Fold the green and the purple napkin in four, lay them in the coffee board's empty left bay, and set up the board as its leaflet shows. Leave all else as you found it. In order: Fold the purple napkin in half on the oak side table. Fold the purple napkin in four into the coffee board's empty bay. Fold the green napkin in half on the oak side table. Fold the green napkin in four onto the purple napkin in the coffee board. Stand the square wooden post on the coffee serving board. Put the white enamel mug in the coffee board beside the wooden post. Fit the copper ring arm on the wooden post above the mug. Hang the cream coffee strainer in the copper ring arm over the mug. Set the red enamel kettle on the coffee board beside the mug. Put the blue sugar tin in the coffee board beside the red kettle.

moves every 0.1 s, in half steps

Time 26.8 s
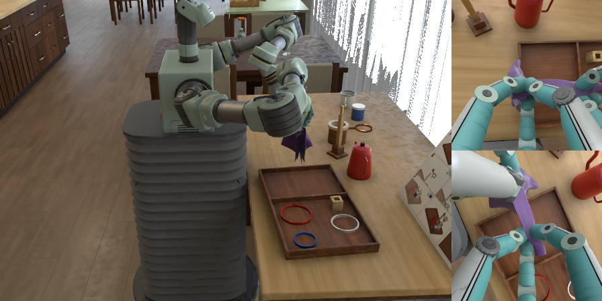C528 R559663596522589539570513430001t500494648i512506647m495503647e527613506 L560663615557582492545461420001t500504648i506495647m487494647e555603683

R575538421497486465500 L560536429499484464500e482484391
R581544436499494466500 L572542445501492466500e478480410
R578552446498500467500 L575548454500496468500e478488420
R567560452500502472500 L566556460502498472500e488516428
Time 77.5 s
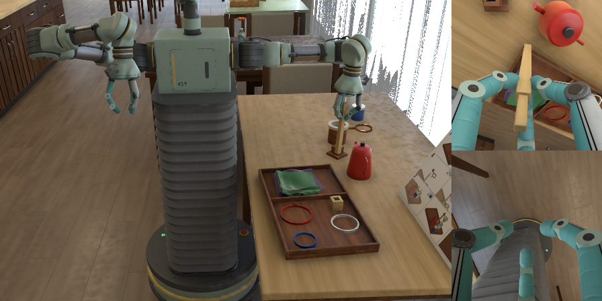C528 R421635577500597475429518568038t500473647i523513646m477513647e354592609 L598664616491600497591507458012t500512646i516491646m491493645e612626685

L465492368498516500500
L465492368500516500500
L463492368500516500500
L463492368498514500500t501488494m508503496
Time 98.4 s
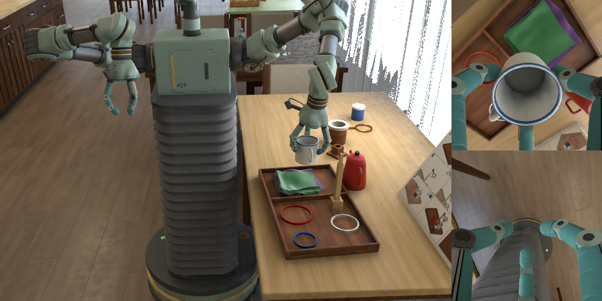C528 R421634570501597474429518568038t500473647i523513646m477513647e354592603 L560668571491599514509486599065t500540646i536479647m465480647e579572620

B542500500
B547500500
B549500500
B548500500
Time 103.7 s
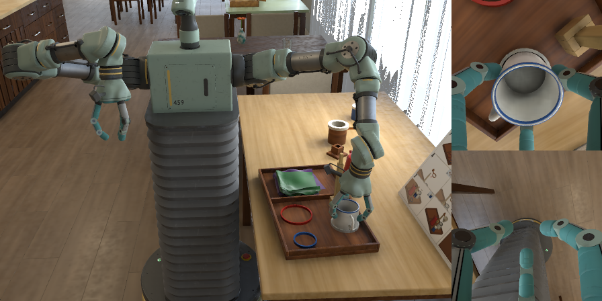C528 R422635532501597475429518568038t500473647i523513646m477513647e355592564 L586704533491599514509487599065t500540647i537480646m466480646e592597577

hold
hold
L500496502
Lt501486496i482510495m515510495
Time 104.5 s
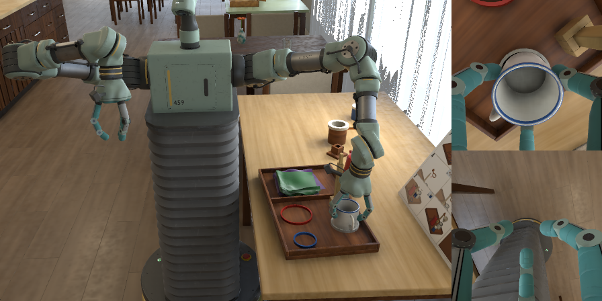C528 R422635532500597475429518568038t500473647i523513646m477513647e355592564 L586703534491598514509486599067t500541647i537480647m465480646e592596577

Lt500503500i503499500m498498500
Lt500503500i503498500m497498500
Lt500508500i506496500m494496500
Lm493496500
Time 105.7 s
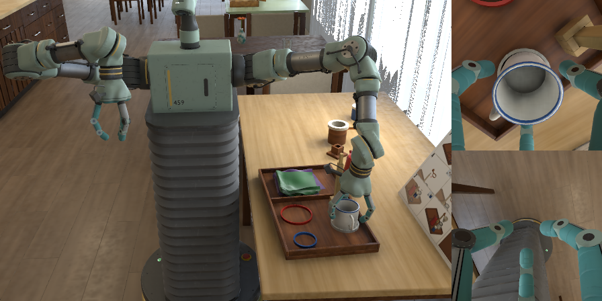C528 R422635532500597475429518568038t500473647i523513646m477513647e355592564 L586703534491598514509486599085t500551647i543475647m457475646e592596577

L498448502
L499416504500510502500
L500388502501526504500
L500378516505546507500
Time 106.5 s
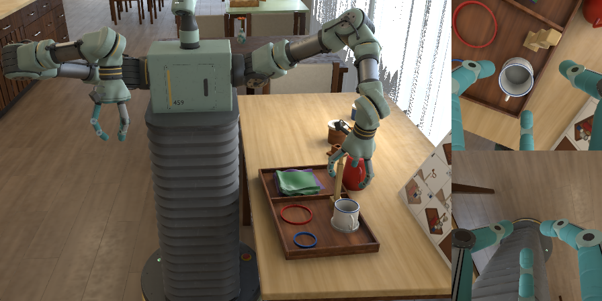C528 R422635532501597475429518568038t500473647i523513646m477513647e355592564 L587674543491597523554486583085t500551647i543475647m457475646e592579591

L520476636510572515500
L520488638510568517500
L518494640510566517500
L516500637509562519500
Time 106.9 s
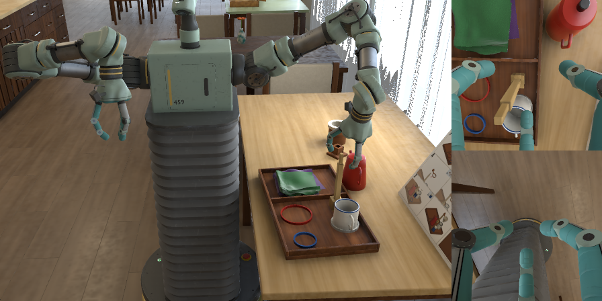C528 R422635532500597475429518568038t500473647i523513646m477513647e355592564 L590671567492595531584490553085t500551647i543475647m457475646e598577609

L518502640509562519500
L518504640509560519500
L520504640509560521500
L518504640511558522500
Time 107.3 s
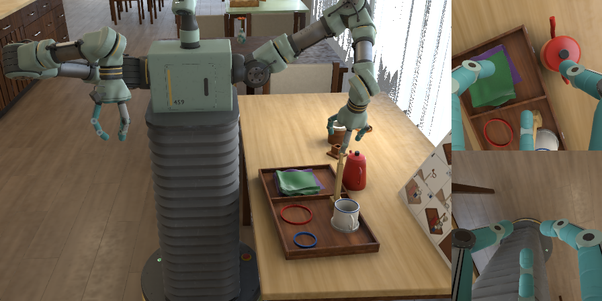C528 R422635532501597475429518568038t500473647i523513646m477513647e355592564 L593672591493592538598499519085t500551647i543475647m457475646e599574625

L518504638511558524500
L518504638511556524500
L518504638509556525500
L518504638509556525500
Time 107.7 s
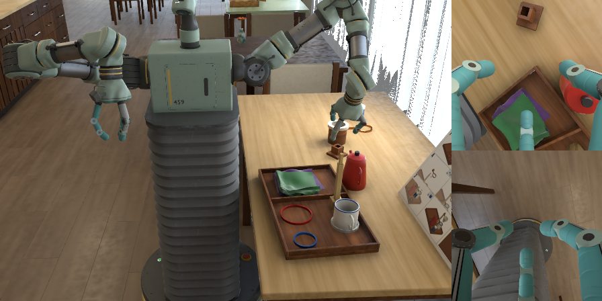C528 R422635532501597475429518568038t500473647i523513646m477513647e355592564 L597673615494589545598514485085t500551647i543475647m457475646e595568637

L518504638510556528500
L518504638510554528500
L520502638509548525500
L522500636506538519500
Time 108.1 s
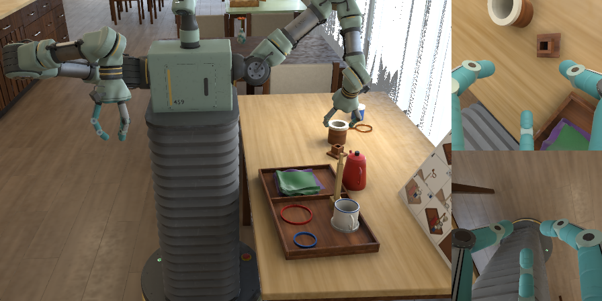C528 R422635532501597475429518568038t500473647i523513646m477513647e355592564 L600674639495586551585531456085t500551647i543475647m457475646e590564645

L526498637502526512500
L534496636498508502500
L540492635493488491500
L547488631489468480500e454496591
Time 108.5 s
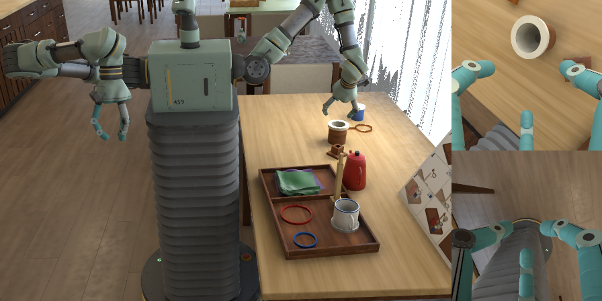C528 R422635532501597475429518568038t500473647i523513646m477513647e355592564 L605674663496586551580533450085t500551647i543475647m457475646e583561656

L549486630484450472500e456494573
L553484628480436467500e467490536
L557484629479426463500e482494516
L558492623479420463500e492512531
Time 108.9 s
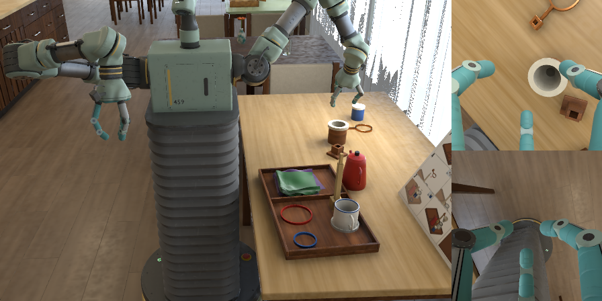C528 R422635532501597475429518568038t500473647i523513646m477513647e355593564 L614672685496592539597514479085t500551647i543475647m457475646e577560666

L555504616477416465500e496536562
L547526603474414470500e507554568
L539548588473412474500e515568567
L528574564475412478500
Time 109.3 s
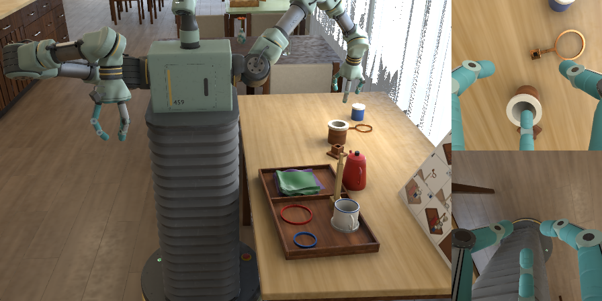C528 R422635532501597475429518568038t500473647i523513646m477513647e355593564 L623676703498597523595495530085t500551647i543475647m457475646e577568677

L517600539474412482500
L507620521476414487500
L501632510475416491500
L499610506481432493500
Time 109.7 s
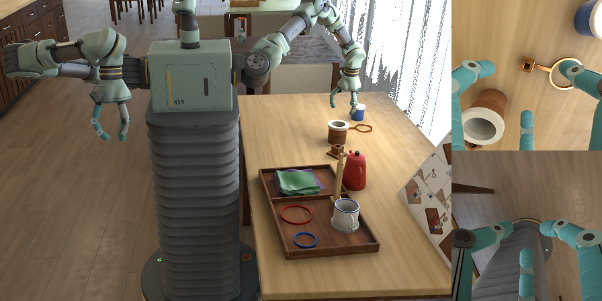C528 R422635532501597475429518568038t500473647i523513646m477513647e355593564 L625696708499600507567496575085t500551647i543475647m457475646e581586688

L500566502488460496500
L498522502496484497500
hold
L496496499
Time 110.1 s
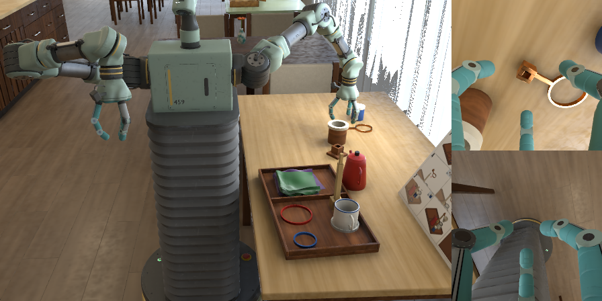C528 R422635532500597475429518568038t500473647i523513646m477513647e355593564 L626704708500600501552499585085t500551647i543475647m457475646e582593691

hold
L500502500t500492499i493504500m507504500
L500510502t500488499i490506500m511506500
L500516502500502500500t500488500i490506500
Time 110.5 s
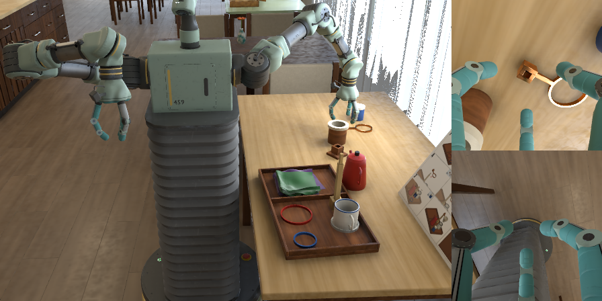C528 R422635532500597475429518568038t500473647i523513646m477513647e355593564 L626705708500600502552499585074t500544646i539478647m461477646e583593690

L500520502t500488500i490506500m510506500
L500520502t500495500i496502500m504502500
L498520500t500496499i494504499m506504499
L498518502t500497500i497502500m502501500
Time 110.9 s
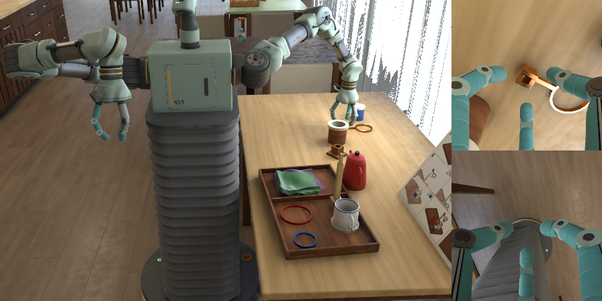C528 R422635532500597475429518568038t500473647i523513646m477513647e355593564 L626709708500600502553499585055t500535646i531482647m469482646e584596691

L498518500t500496500i496502500m504502500
L498516502i497501500m503502500
L498512502t500496499i493504498m506504498
L500508502t500499500i499501500m502501500
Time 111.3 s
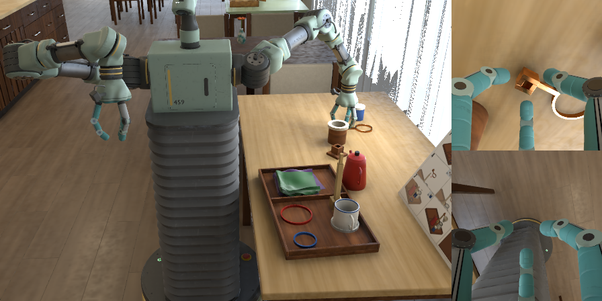C528 R422635532500597475429518568038t500473647i523513646m477513647e355593564 L626712708500600502553499585045t500530646i526485646m474485646e584599691

L500508502t500496499i495503499m504502499
L500508502t500501501i501499501m498499501
L498508502t500501501i502499501m499499501
Lm498499501
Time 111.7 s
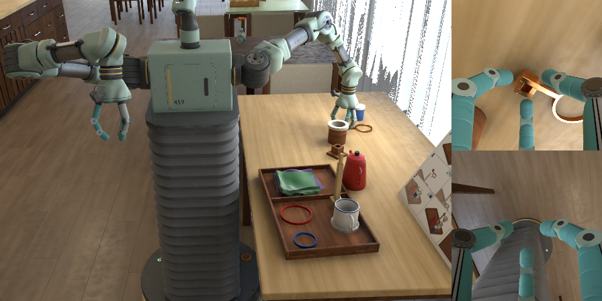C528 R422635532500597475429518568038t500473647i523513646m477513647e355593564 L626714708500600502553499585042t500529646i524486646m475485646e585600691

L498502502
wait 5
L498498502
hold
hold
Lt500494500i495503500m504502500
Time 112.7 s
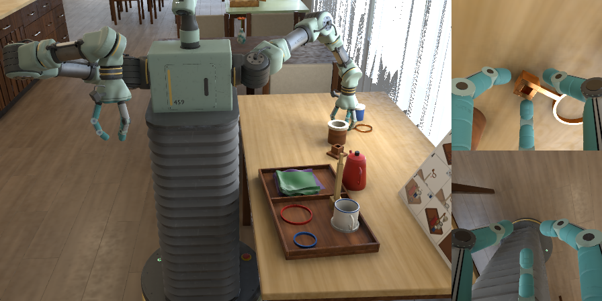C528 R422635532500597475429518568038t500473647i523513646m477513647e355593564 L626714708500600502553499585044t500530647i526485647m474485646e585601691

hold
Lt500494500m504502500
Lt500494500i495503500m504503500
Lt500494500i495503500m504503500
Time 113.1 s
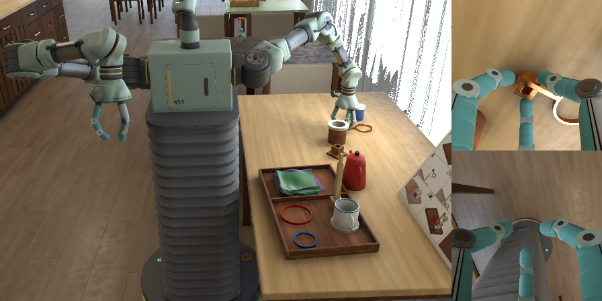C528 R422635532500597475429518568038t500473647i523513646m477513647e355593564 L626714708500600502553499585033t500523647i521488647m478487646e585601691

Lt500494500i495503500m504503500
Lt500497500i495503500m504502500
Lt500500499i495503500m499500500
Lt500495498i495503498m505503498
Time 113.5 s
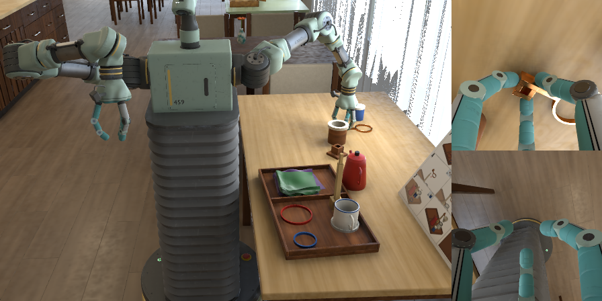C528 R422635532500597475429518568038t500473647i523513646m477513647e355593564 L626714708500600502553499585026t500520647i517490648m480488647e585600691

Lt500490495i490506494m511507494
Lt500486494i488507492m516510492
Lt500490496i491505495m513508494
Lm512508494
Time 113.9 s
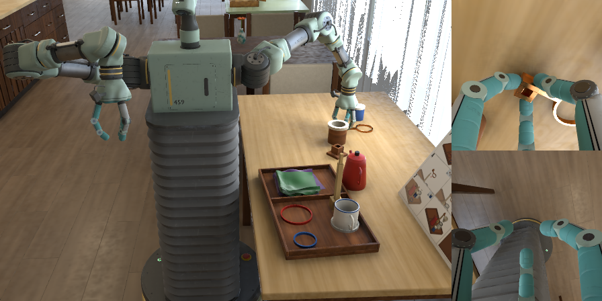C528 R422635532500597475429518568038t500473647i523513646m477513647e355593564 L626714708500600502553499585022t500518646i514492646m482488646e585601691

L498498502m511509494
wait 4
Lt500490496i491505495m512510494
Li490505495m512511494
Lm512511493
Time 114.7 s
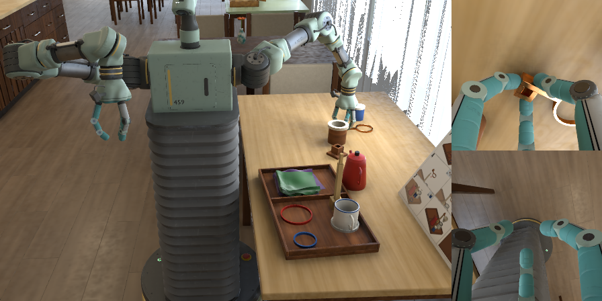C528 R422635532500597475429518568038t500473647i523513646m477513647e355593564 L626715708500600502553499585022t500518646i514492646m481489646e585601691

Lt500489495
L500478502500504500500i490506494m513511493
L498440502500510500500i489506494
L499404496500516500500m514512492
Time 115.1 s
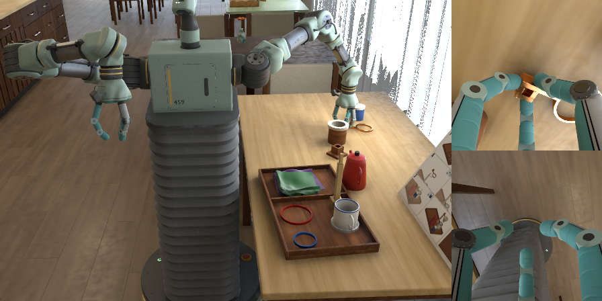C528 R422635532500597475429518568038t500473647i523513646m477513647e355593564 L626711708500600502555499584021t500518646i514492645m481489646e584598691

L500382482500524500500t500488495
L504386456498530500500t500487494i489506494m515512491
L510404425498532500500i488507494m516513491e487422464
L514428399498532500500e498434451
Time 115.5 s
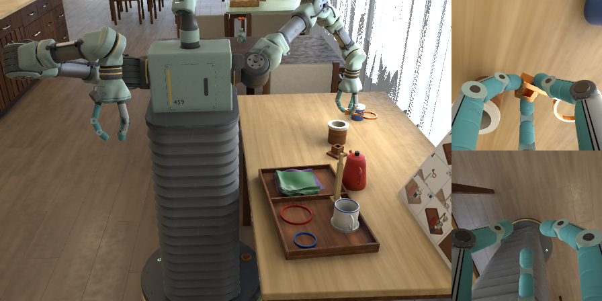C528 R422635532500597475429518568038t500473647i523513646m477513647e355593564 L627692701500600502567499574021t500518646i513492645m481489646e580583686

L518446383500532500500e510444443
L517460377500532500500e517454436
L517466375500530500500
L515470373498528500500
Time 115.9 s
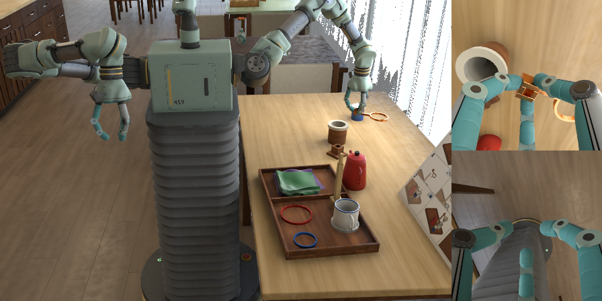C528 R422635532500597475429518568038t500473647i523513646m477513647e355593564 L630685680500600502580498560021t500518646i513492645m481490646e583573675

L515470375498528500500
L511472372498528500500
L507472374498528500500
L497470374498528500500t499486493i490506494m517513490
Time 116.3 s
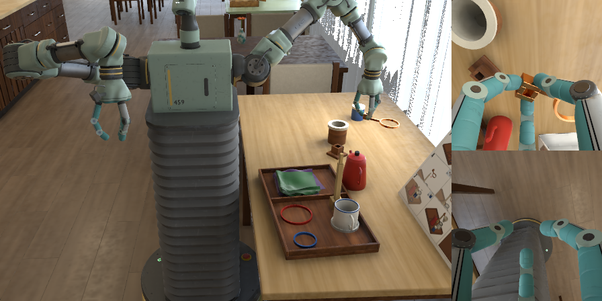C528 R422635532500597475429518568038t500473647i523513646m477513647e355593564 L633680657501600502589498545021t500518646i513492645m481490646e587568663

L485470375498530500500
L470468377498530500500e496468441
L457466381498530500500t499487494i490506495m516513491e489466444
L445466386498528500500e483464445
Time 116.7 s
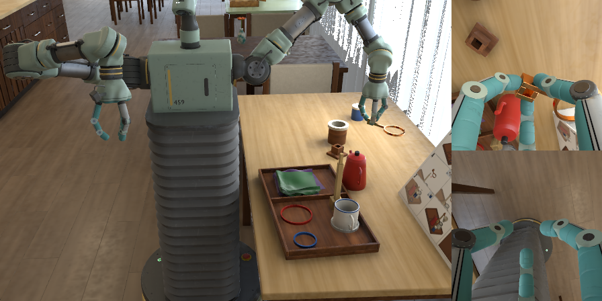C528 R422635532500597475429518568038t500473647i523513646m477513647e355592564 L630675635501600502596499528021t500518646i513492645m481490646e586562651

L436466391500528500500
L432466392500528500500
L432466392500528502500
L432468392498528502500
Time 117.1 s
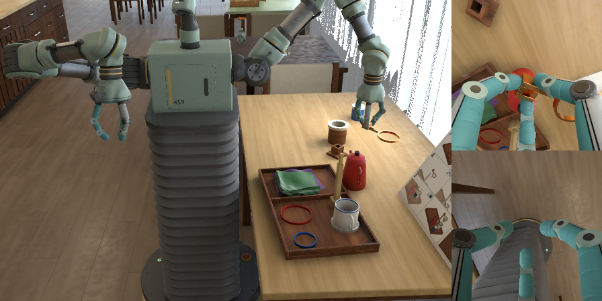C528 R422635532500597475429518568038t500473647i523513646m477513647e355592564 L619669615501600502599499511021t500518646i513492645m481490646e582556640

L432468392498528502500t499487494i491506495
L432468394498528500500t499487493m516513490e485484462
L430468394498528500500t499487493e497498479
L432466394498528500500t499487494e511510491
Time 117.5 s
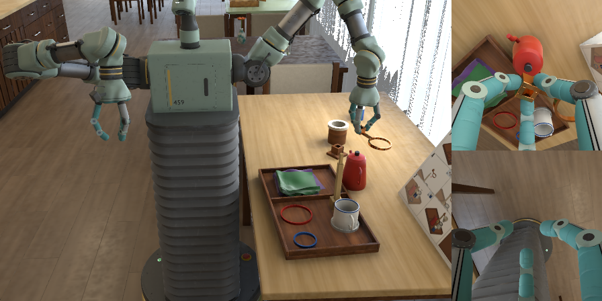C528 R422635532500597475429518568038t500473647i523513646m477513647e355592564 L607665596501600502600499494021t500518646i513492645m481490646e579552632

L432466392498528502500e522520489
L432466392498528502500t499487494i492506495e533528482
L432468392498528502500t499486494i492505496e540536471
L432466392498528500500t499486494m516513490e546542462
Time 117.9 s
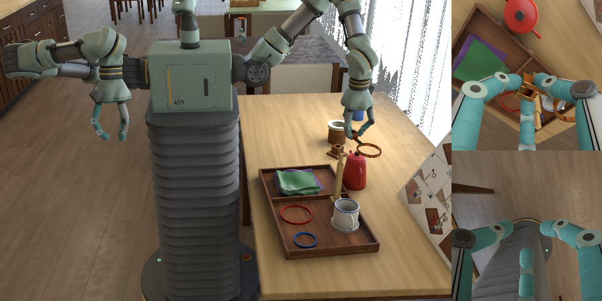C528 R422635532500597475429518568038t500473647i523513646m477513647e355592564 L596659576501600501597499477021t500518646i513492645m481490646e584556630

L434466392498528500500t499486494e541546447
L438480403498526500500t499486494e529538433
L450506423498522502500t499487494
L466522451498518502500t499486494
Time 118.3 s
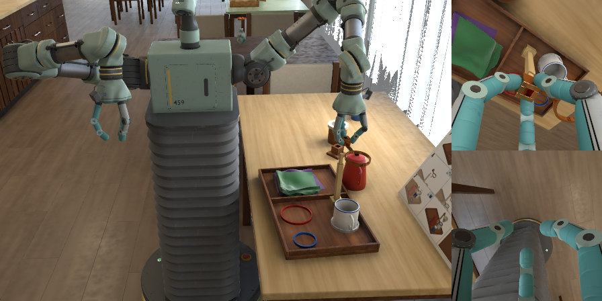C528 R422635532500597475429518568038t500473647i523513646m477513647e355592564 L586656559502600501593499462021t500518646i514492645m481490646e589562620

L483518478t499486493i492505496
L493506495t499486493
Lt499486493
Lt499487493
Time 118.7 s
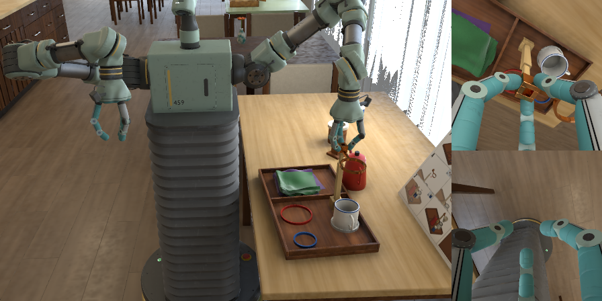C528 R422635532500597475429518568038t500473647i523513646m477513647e355592564 L584659555501600500591499458021t500518646i514492645m481490646e590564616

Lt499487494
L499500504498500498500t499487494
L499504506493504493500t499487494i493505496
L497508508491504493500t499487494
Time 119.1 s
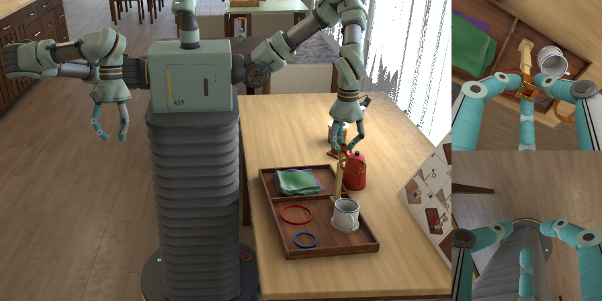C528 R422635532500597475429518568038t500473647i523513646m477513647e355592564 L584659556502600499591498458021t500518646i514492645m481490646e590564617

L497508508493504495500t499486494
L497510506t499486494
L497510504t499486494
L498512502t499486494i493504497
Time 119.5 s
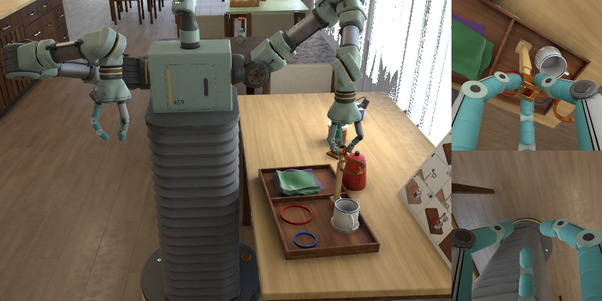C528 R422635532500597475429518568038t500473647i523513646m477513647e355592564 L583662556504600496590494456021t500518646i514492645m481490646e590564617

L500510502t499486494
L500510502t499486494
L499510504t499486493m515514490
L497510504t499487493
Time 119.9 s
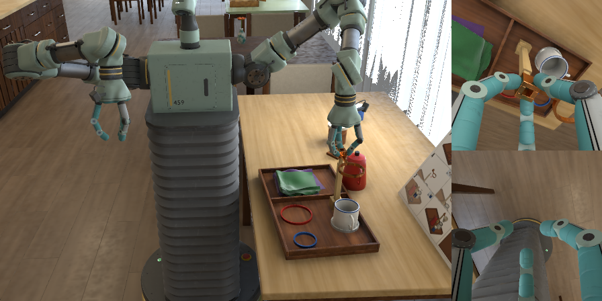C528 R422635532500597475429518568038t500473647i523513646m477513647e355592564 L584664556504600496590494456021t500518647i514492646m481489646e591565616

L498510502t499487493
L498510502t499487493
L500512502t499487494
L500512502t499487494
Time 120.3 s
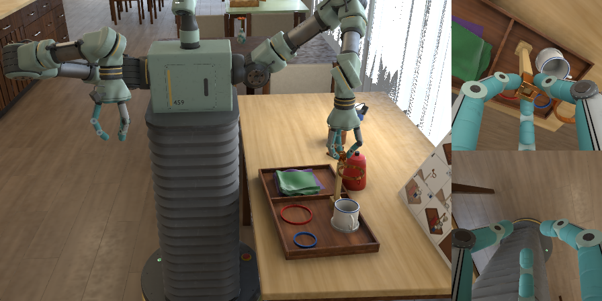C528 R422635532500597475429518568038t500473647i523513646m477513647e355592564 L583666556504600496590494456021t500518646i514492646m481489646e591566615

L499512504t499487494m515515490
L497510504t499487494
L497510504t499487494
L498510502t499486494
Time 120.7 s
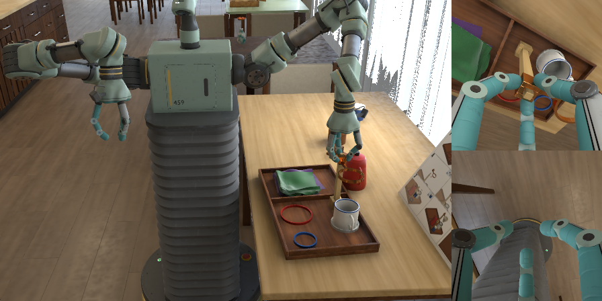C528 R422635532500597475429518568038t500473647i523513646m477513647e355592564 L583669556504600496590494456021t500518646i514492646m481490646e592567614

L498510502t499486494
L498508502t499486494
L498496502t499486494
L499496504t499486494
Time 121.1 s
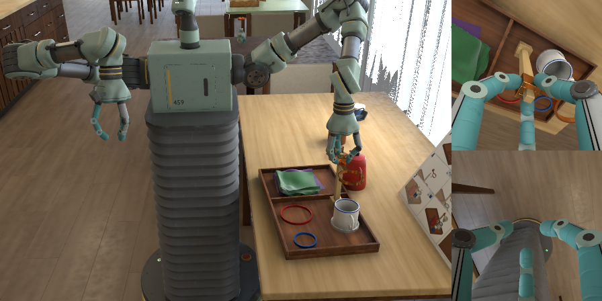C528 R422635532501597475429518568038t500473647i523513646m477513647e355592564 L583670556504600496590494456021t500518646i514492646m481490646e592568613

Lt499486494
Lt499486493
Lt499486493
Lt499486493
Lt499488495i495503498m514511492
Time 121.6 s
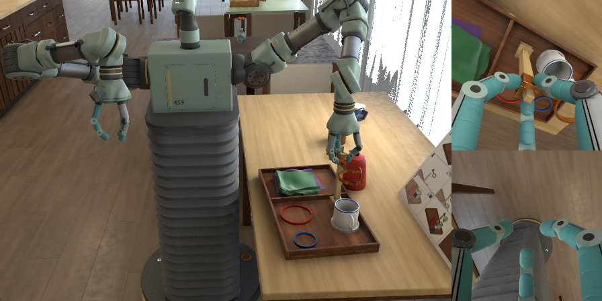C528 R422635532500597475429518568038t500473647i523513646m477513647e355592564 L583670556504600496590494456021t500518646i514492646m481490646e592567613

Lt500495498i498501499m506505497
Lt500501500i501500500m499500500
Lt500502500i502499500m498500500
Lt500503500i503498500m497499500
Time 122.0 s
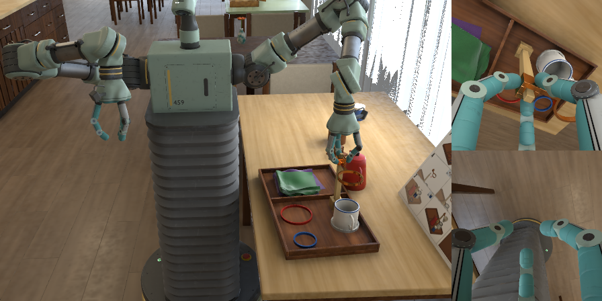C528 R422635532500597475429518568038t500473647i523513646m477513647e355592564 L583670556504600496590494456025t500520647i515492646m479489646e592567613

Lt500504500i504498500m497499500
Lt500511500i511494501m491494500
Lt500518500i517490501m485491500
Lt500524500i523486501m479487501
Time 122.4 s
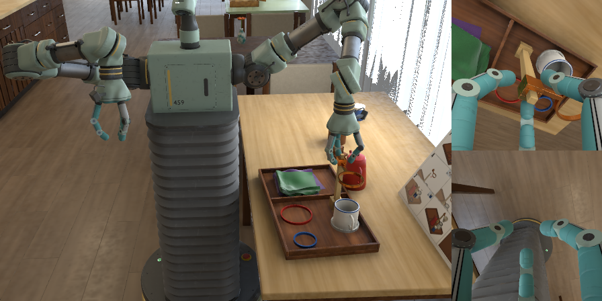C528 R422635532500597475429518568038t500473647i523513646m477513647e355592564 L583670556504600496590494456045t500531647i524487647m472484646e592567613

Lt500526500i525485500m476486500
Lt500520500i519489500m483490500
Li512493499m491495499
hold
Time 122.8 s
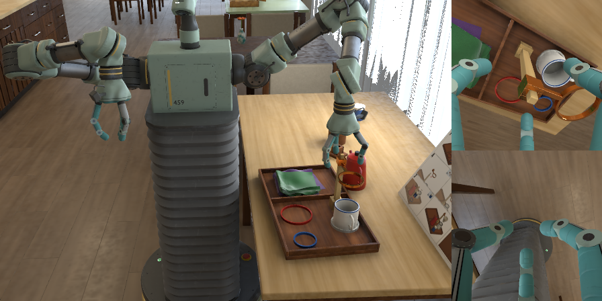C528 R422635532500597475429518568038t500473647i523513646m477513647e355592564 L583670556504600496590494456097t500557647i548472647m450472647e592567613

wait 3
L500496502
hold
L498492502
L498472502
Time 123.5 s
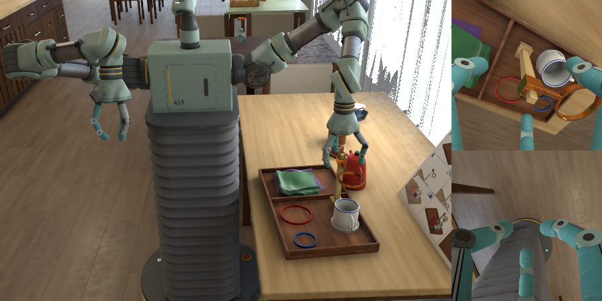C528 R422635532500597475429518568038t500473647i523513646m477513647e355592564 L583670556504600496590494456100t500558647i550471646m450471646e592567613

L497442504500498500500
L504418513498478500500
L510408530498450502500e478466558
L524436560497428504500e495486580
